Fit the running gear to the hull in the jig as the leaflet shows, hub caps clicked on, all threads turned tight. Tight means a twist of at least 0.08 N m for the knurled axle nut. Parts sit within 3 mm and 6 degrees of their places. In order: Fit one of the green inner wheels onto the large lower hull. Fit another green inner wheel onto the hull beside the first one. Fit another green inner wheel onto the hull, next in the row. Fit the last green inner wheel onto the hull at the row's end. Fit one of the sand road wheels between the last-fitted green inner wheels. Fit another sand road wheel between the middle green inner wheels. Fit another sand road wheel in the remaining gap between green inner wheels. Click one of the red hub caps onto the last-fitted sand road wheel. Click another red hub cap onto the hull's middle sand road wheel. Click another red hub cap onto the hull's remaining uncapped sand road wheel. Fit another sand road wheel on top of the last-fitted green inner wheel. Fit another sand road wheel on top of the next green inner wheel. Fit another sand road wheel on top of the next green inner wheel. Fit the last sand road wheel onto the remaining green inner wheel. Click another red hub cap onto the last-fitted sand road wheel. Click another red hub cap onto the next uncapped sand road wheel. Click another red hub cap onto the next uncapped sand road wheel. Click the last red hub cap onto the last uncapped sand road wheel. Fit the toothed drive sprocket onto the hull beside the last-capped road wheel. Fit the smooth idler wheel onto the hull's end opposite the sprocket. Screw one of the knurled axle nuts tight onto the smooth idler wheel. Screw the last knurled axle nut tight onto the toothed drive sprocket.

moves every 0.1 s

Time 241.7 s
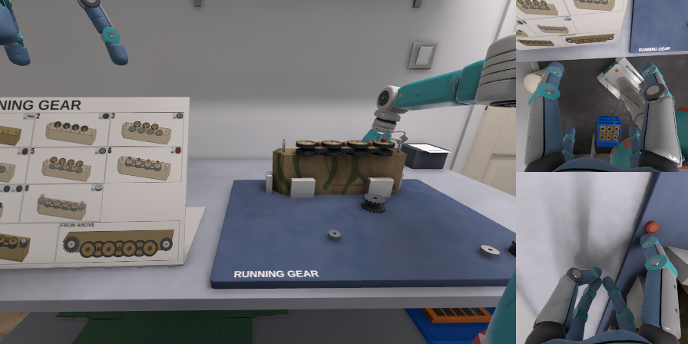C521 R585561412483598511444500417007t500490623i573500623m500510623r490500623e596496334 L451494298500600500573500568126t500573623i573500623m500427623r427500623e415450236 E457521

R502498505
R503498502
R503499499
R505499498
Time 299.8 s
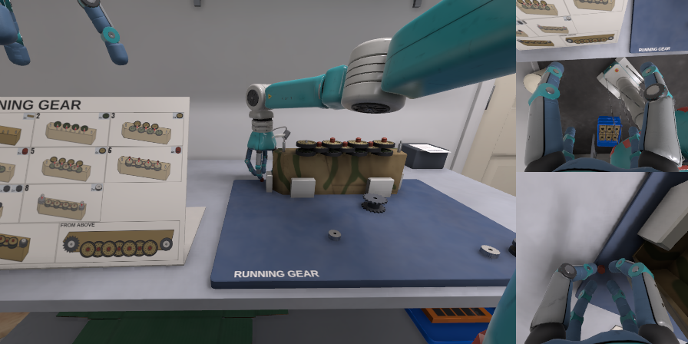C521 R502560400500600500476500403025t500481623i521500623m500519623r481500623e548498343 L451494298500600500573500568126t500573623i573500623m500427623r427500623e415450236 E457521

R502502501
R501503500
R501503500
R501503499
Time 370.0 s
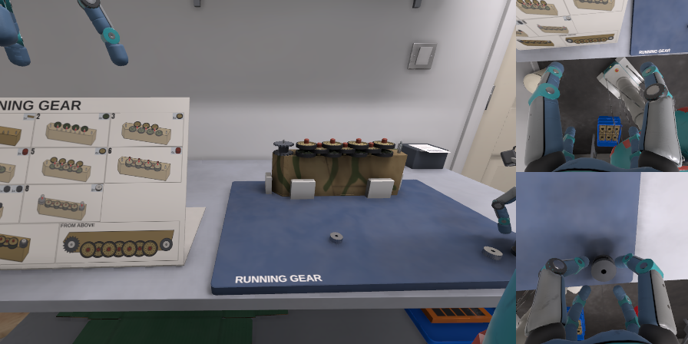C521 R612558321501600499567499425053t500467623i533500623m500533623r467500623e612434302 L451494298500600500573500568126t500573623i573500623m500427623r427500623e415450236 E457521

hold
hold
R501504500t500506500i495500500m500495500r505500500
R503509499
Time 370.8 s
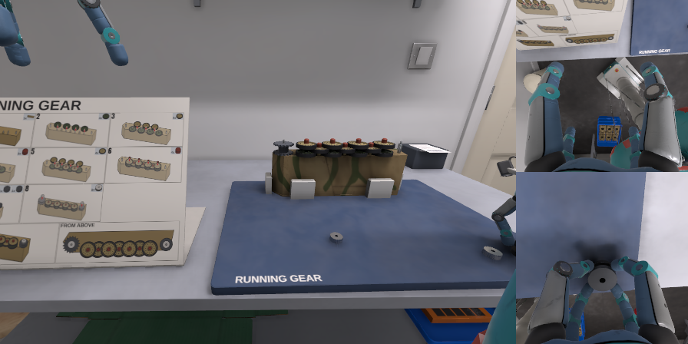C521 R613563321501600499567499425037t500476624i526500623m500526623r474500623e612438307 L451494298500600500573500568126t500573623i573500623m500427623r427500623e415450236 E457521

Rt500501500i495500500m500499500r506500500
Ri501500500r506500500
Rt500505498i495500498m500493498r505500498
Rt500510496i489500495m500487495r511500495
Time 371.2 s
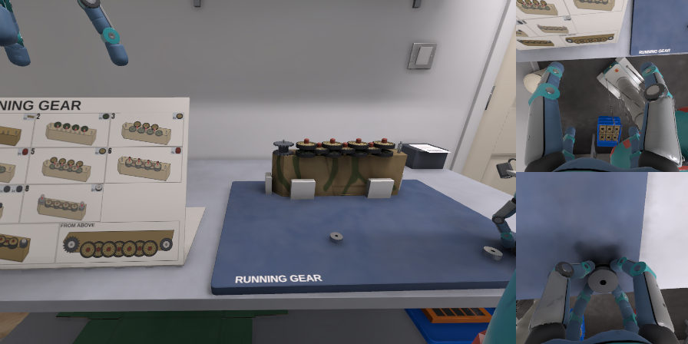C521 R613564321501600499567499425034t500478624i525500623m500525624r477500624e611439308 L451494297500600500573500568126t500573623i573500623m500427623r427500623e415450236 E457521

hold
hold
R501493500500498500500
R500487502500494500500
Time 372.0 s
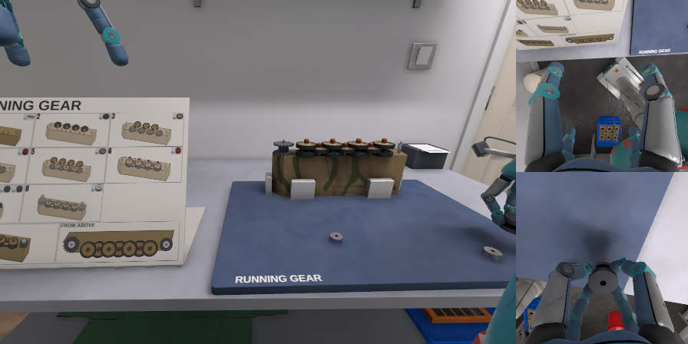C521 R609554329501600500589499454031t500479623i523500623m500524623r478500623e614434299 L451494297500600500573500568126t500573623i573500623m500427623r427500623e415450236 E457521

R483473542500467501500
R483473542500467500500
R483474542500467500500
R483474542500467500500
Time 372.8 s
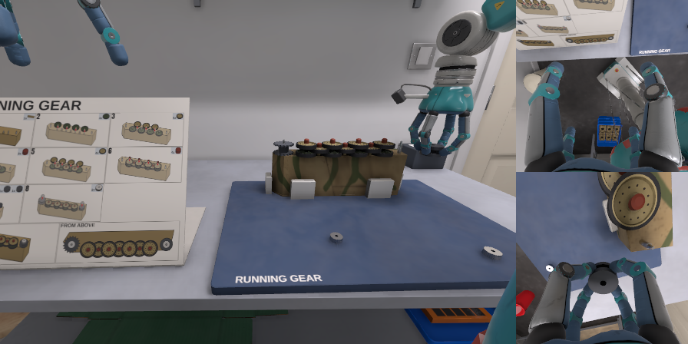C521 R594531367500600499586501551031t500479623i523500623m500524623r478500623e616443306 L451494298500600500573500568126t500573623i573500623m500427623r427500623e415450236 E457521

R486480537500467500500
R488486531500469500500
R491493522501477500500
R494498514501486501500t500509496i489500496m499488495r510500495
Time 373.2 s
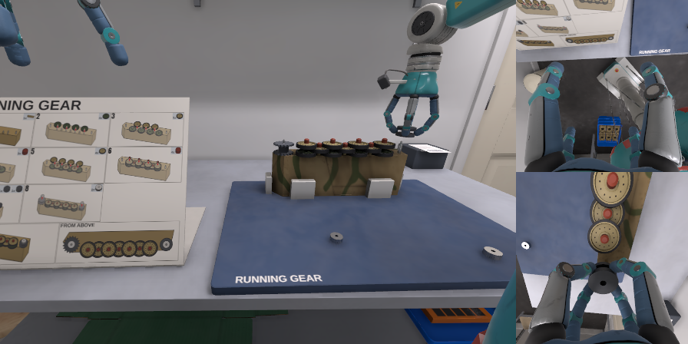C521 R589525380499600499557501582031t500479623i523500623m500524623r478500623e613450315 L451494298500600500573500568126t500573623i573500623m500427623r427500623e415450236 E457521

R498501506500493500500m499487495
R500503501i488500496m499487495
R501503499m499487495
R500502499
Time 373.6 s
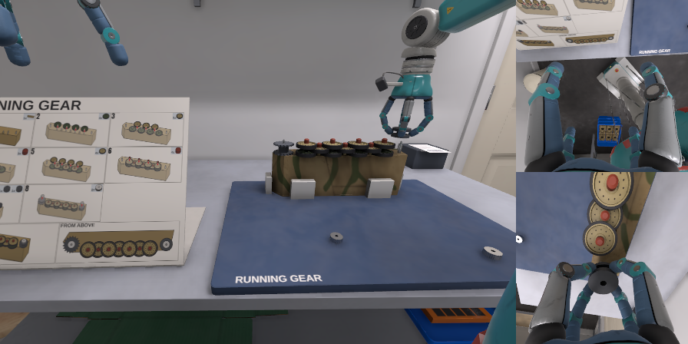C521 R588526382499600499551501586031t500479623i523500623m500524623r478500622e612452317 L451494297500600500573500568126t500573623i573500623m500427623r427500623e415450236 E457521

hold
Rm499486495r511500496
Rt500509496i488500495m499486494
R501499499i487500495m499486494
Rt500510496m499485494r512500495
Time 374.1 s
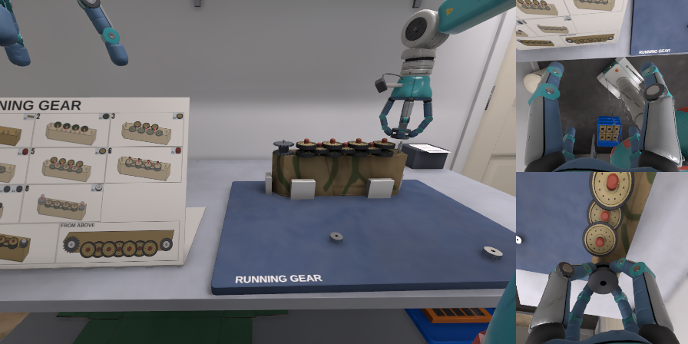C521 R588526382499600499551501586031t500479623i523500623m500524623r478500623e612452317 L451494298500600500573500568126t500573623i573500623m500427623r427500623e415450236 E457521

R503499498m499485494
R505500496i486500494m499485494
R504501497m499485494
Rm499485494r513500495
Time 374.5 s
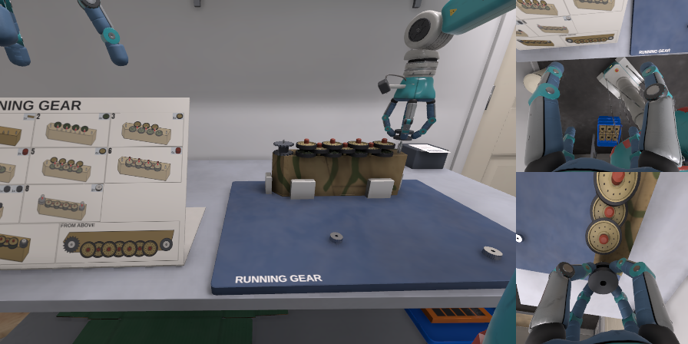C521 R589527381500600499551501586031t500479623i523500623m500524623r478500623e612451316 L451494297500600500573500568126t500573623i573500623m500427623r427500623e415450236 E457521

R501500500t500511495m499485493
Rm499484493
Rm499485493
R500498499m499485494
Rm499485494
R500499500m499485494
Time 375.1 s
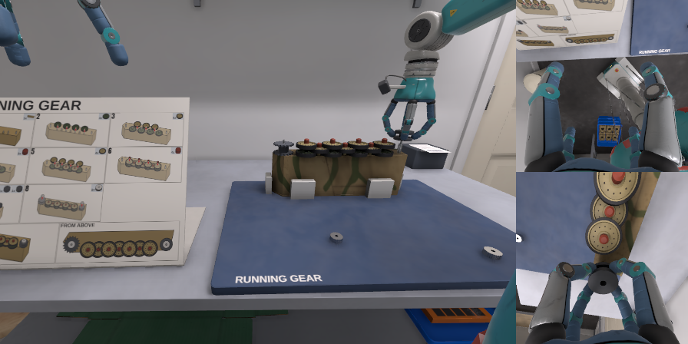C521 R589527381500600499552501586031t500480623i523500623m500524623r478500623e613451316 L451494298500600500573500568126t500573623i573500623m500427623r427500623e415450236 E457521

R500501500m499485494
R500502499m498485493
R500503499m498485493r512501495
R501504499i486501494m498485493r512501495
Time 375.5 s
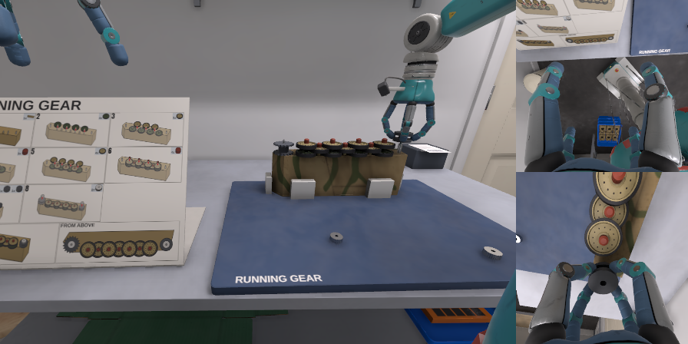C521 R589528381499600499552501586031t500480623i523500623m500524623r478500623e612451317 L451494298500600500573500568126t500573623i573500623m500427623r427500623e415450236 E457521

R501504500i486501494m498485494r512501495
R500504500i486501494m498485494r512501495
R500504499i486501494m498485494r512501495
R500504499i486501494m498485493r512501495
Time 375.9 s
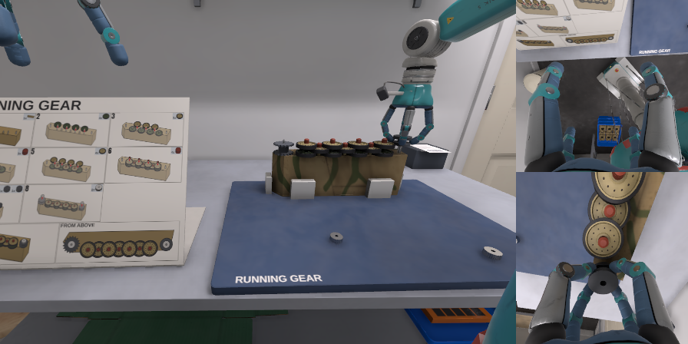C521 R589531381499600499552501586031t500480623i523500623m500524623r478500623e612452317 L451494298500600500573500568126t500573623i573500623m500427623r427500623e415450236 E457521

R501504499i486501494m498485493r512501495
R501504499i486501494m498485493r512501495
R500504499i486501494m498485494r512501495
R500504499i486501494m498485494r512501495
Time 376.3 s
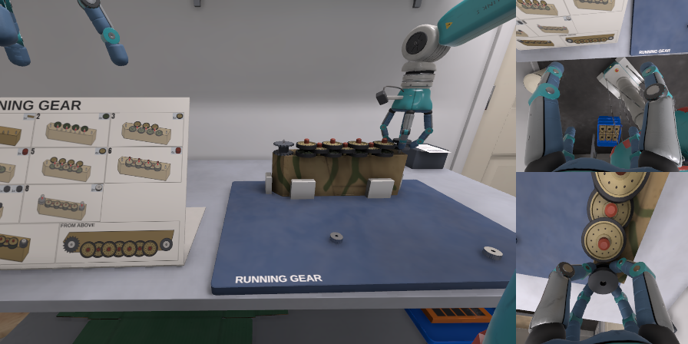C521 R589533381499600499552501586031t500480623i523500623m500524622r478500623e612453318 L451494298500600500573500568126t500573623i573500623m500427623r427500623e415450236 E457521

R500504499i486501494m498485494r512501495
R500503499i486501494m498485494r512501495
R501503499i486501494m498485494r512501495
R501504499i486501494m498485494r512501495
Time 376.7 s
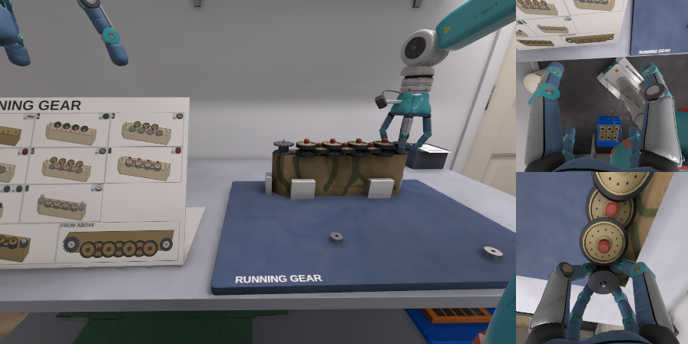C521 R589535381499600499551501586031t500480623i523500623m500524622r478500623e612453318 L451494298500600500573500568126t500573623i573500623m500427623r427500623e415450236 E457521

R500504500i486501494m498485493r512501495
Ri486501494m498484493r512501495
Ri486501494m498485494r511501496
Ri486501494m498485494r511501496
Ri486501494m498485494r511501496
Rt500508497i489501496m498488496r509501497
R501500499t500503499i496500499m499496499r503500499
Rt500499500i501500500m500501500r499500500
R500499500t500498500i502500500m500502500r498500500
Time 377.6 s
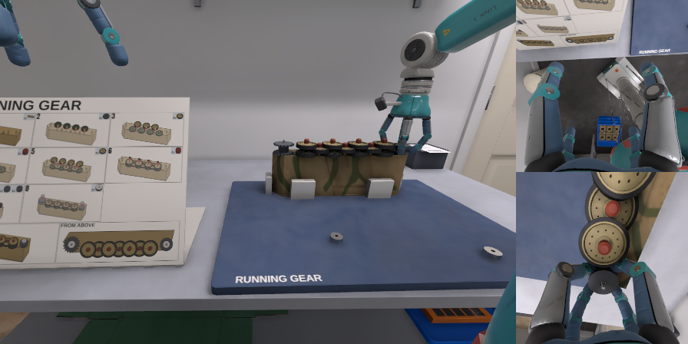C521 R589536381499600499552501586033t500478623i524500623m500525623r477500623e612454319 L451494298500600500573500568126t500573623i573500623m500427623r427500623e415450236 E457521

Rt500497500i503500500m500503500r497500500
Rt500496500i504500500m500504500r496500500
Rt500492500i507500500m500508500r492500500
R501496499i505500500m500505500r494500500
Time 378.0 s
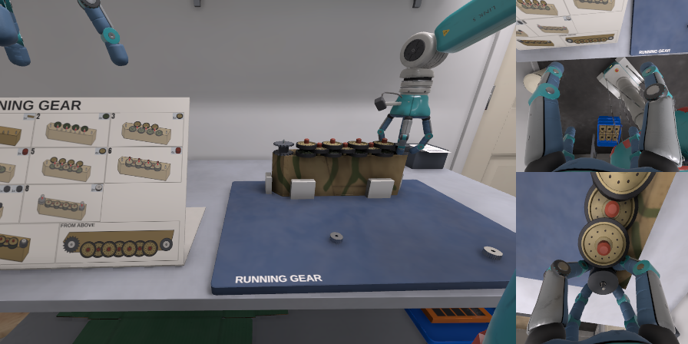C521 R589536381499600499552501586046t500472623i529500623m500531623r472500623e612454319 L451494298500600500573500568126t500573623i573500623m500427623r427500623e415450236 E457521

R501492499m500502500
R500486499
R500484499
R500489500
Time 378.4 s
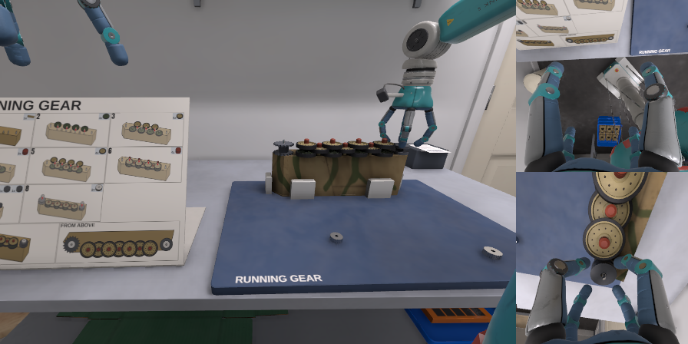C521 R589531381499600499552501586049t500469623i531500623m500531623r469500623e612452317 L451494298500600500573500568126t500573623i573500623m500427623r427500623e415450236 E457521

hold
hold
hold
R501490495t500504500i496500500m500497500r503500500
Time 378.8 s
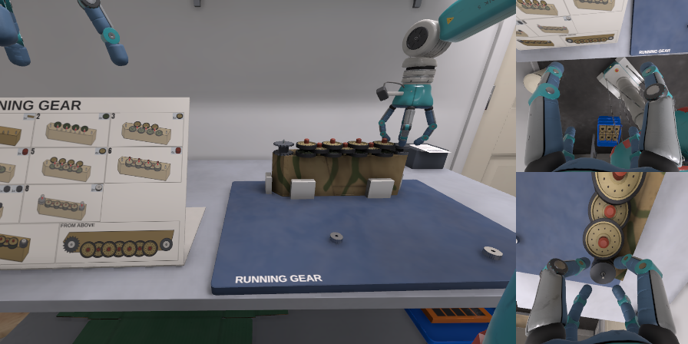C521 R589530381499600499551501586049t500469623i531500623m500531623r469500623e612452317 L451494298500600500573500568126t500573623i573500623m500427623r427500623e415450236 E457521

R502483488t500505500m500496500r504500500
R504486473501501500500t500505500i496500500m500496500r504500500e510485477
R506496460t500504500i496500500m500496500r504500500
R507510455500501500500i496500500m500496500r504500500
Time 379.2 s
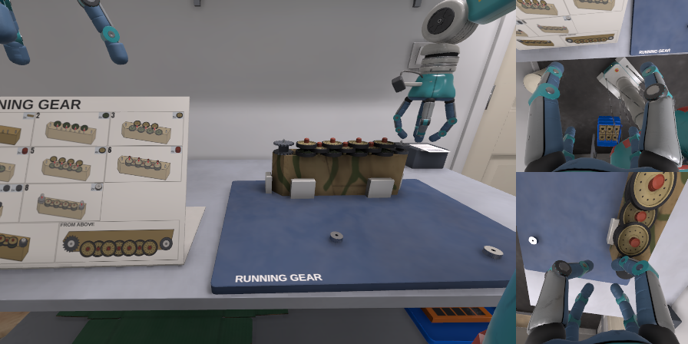C521 R591527368500600500552500585038t500475623i526500623m500527623r474500623e616445308 L451494297500600500573500568126t500573623i573500623m500427623r427500623e415450236 E457521

R507521455t500502499i497500499m500497499r503500499
R506527456t500506498i492500497m500492497r508500497
R506528457500501500500t500501500i499500500m500499500r501500500
R506528457t500503499i495500499m500495499r505500499
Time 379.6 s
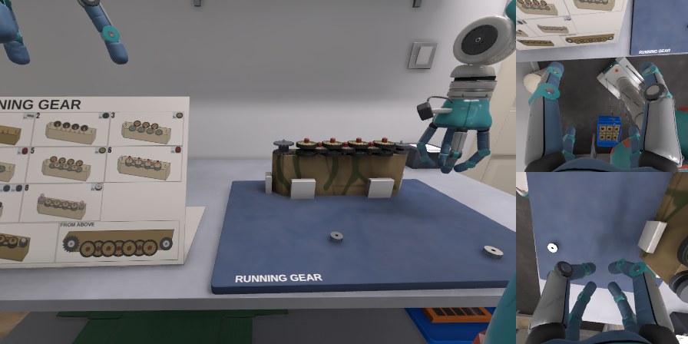C521 R594539349500600500553500585030t500479622i522500622m500522622r479500622e617439299 L451494297500600500573500568126t500573623i573500623m500427623r427500623e415450236 E457521

R506529457500501500500t500497501i503500502m500502502r497500502
R506529457
R506528458500501500500
R505525462e499501504
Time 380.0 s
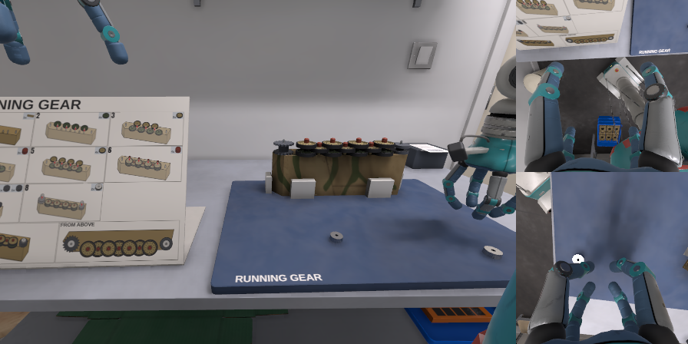C521 R596552330500600500555500584033t500477623i523500623m500523623r477500623e616436298 L451494297500600500573500568126t500573623i573500623m500427623r427500623e415450236 E457521

R504521467e501504506
R503516476
R502512485499501500500
R501508493
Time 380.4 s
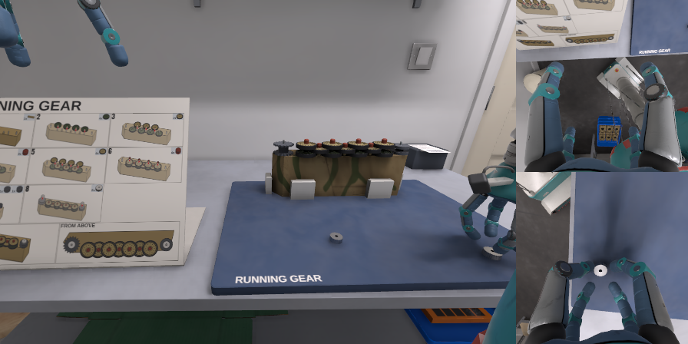C521 R597560322500600500555500583033t500476623i524500623m500523623r476500623e616439301 L451494298500600500573500568126t500573623i573500623m500427623r427500623e414450236 E457521

R501505498
hold
R500500500
R500499500
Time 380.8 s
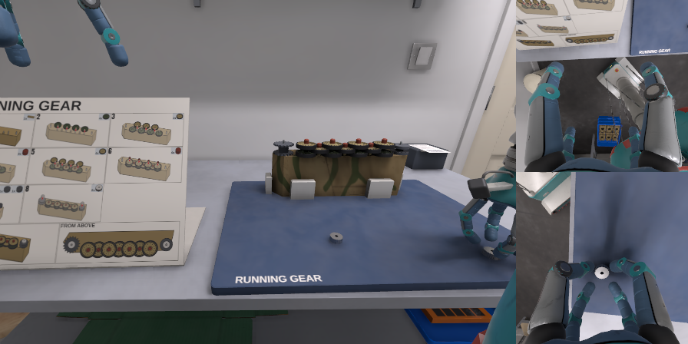C521 R597561321500600500555500583033t500476623i524500623m500523623r476500623e616440302 L451494297500600500573500568126t500573623i573500623m500427623r427500623e415450236 E457521

hold
hold
R501501500
R501503500
R500503500
